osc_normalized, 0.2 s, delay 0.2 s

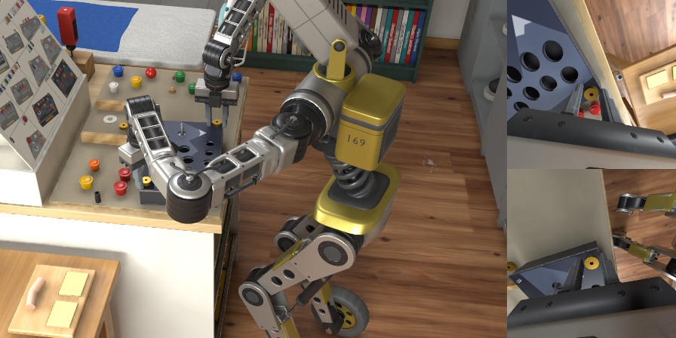R 337 45 941, 0 0 -100, -93 -37 0, 31. L 365 338 940, 0 0 -100, 28 96 0, 31. Base. Camera -426 1359 2071, 34 -68 -65, -88 -47 4

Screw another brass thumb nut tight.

[0.000, 0.000, 0.000, -0.001, 0.002, 0.678, 0.44, 0.000, 0.000, 0.000, 0.001, -0.001, 0.676, 0.43, 0.000, 0.000, 0.000]
